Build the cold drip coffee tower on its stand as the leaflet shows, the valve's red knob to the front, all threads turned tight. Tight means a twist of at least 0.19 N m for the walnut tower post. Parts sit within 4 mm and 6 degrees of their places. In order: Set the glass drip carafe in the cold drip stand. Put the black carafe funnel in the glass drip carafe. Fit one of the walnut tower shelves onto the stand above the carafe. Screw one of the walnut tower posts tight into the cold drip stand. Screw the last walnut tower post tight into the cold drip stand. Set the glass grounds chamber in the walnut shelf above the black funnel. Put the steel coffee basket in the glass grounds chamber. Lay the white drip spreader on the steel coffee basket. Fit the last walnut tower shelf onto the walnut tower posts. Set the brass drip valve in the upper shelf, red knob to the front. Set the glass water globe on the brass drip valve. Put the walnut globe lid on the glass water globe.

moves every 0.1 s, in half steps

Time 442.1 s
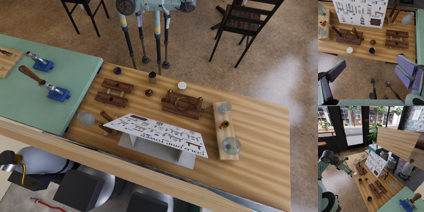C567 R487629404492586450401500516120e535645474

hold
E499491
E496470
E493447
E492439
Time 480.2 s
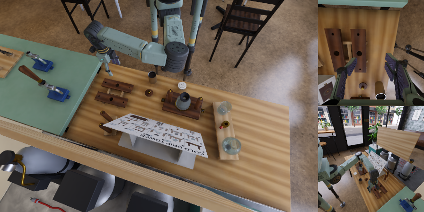C567 R425677383500600500528500596074e510621351

E587500
hold
hold
hold
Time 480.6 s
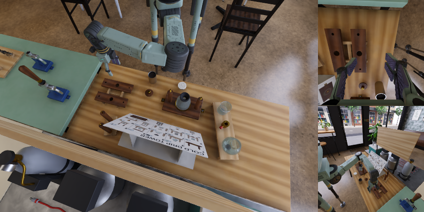C567 R425677383500600500528500596074e510621351

hold
hold
hold
hold
R497512484
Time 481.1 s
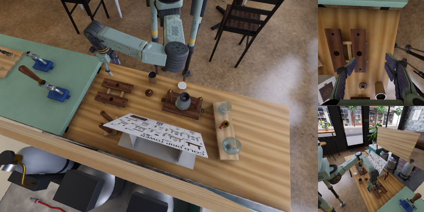C567 R425677383500600500528500596074e510621351

R495526468
R492542453
R491552449
R492558455
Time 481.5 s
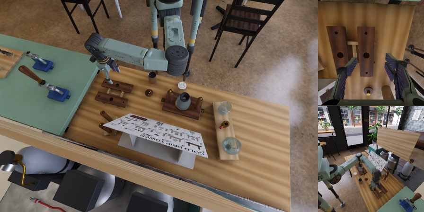C567 R424686374500600500528500596074e511626351

R494556466
R497544482
R499528496
R500514500
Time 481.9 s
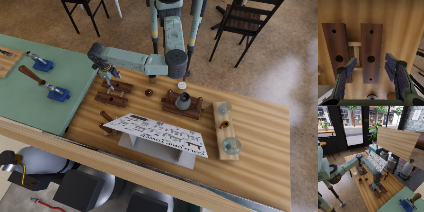C567 R423694370500600500528500596074e511630350

R500506500
R500502500
hold
hold
R506518499500502500500
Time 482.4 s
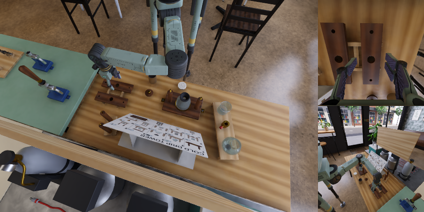C567 R423695370500600500528500596074e511631350

R510536498
R508542499500502500500
R504536499
R502520500
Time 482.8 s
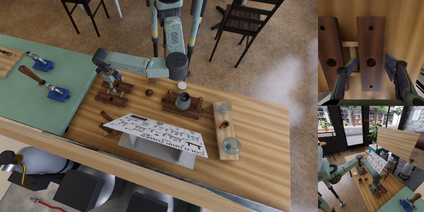C567 R425703370500600500529500596074e512634350

hold
hold
R500500500498500500474
hold
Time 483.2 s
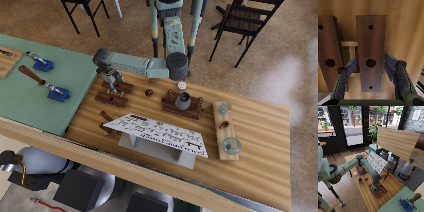C567 R425703370500600499529501596070e512635350

hold
hold
hold
hold
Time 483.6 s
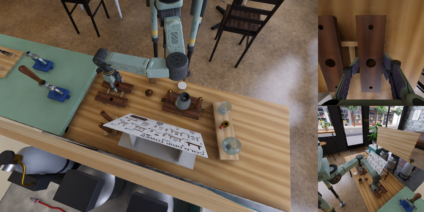C567 R425703370500600499529501596057e512634350

hold
hold
R500478500
R500456500
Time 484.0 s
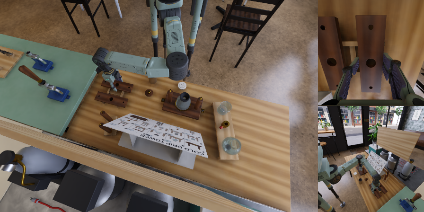C567 R425700370500600499529501596057e512634350

R502442498
R510438496
R534432488502500500500
R559426480e565476511
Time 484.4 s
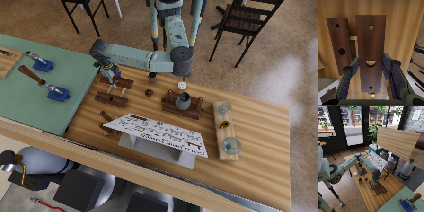C567 R429687368500600499529501596057e516627351

R579430474
R590438470
R596446467
R598452467
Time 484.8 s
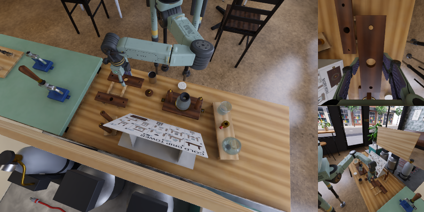C567 R448674362499600500529501596057e535623356

R602454466
R601458464500502498500e596478552
R601462464e594464563
R604464466
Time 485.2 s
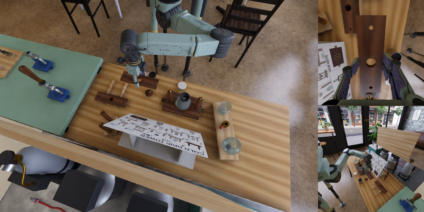C567 R469666355499600499530501595057e555619366

R606466466e581478569
R607470463e576474576
R607472463e567484572
R605476464e558496565
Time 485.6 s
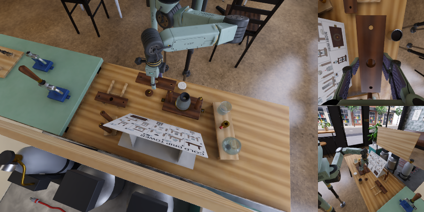C567 R488660349500600499530501595057e571616381

R607480461e553484572
R605486464e544482569
R609492463
R607502463500502500500
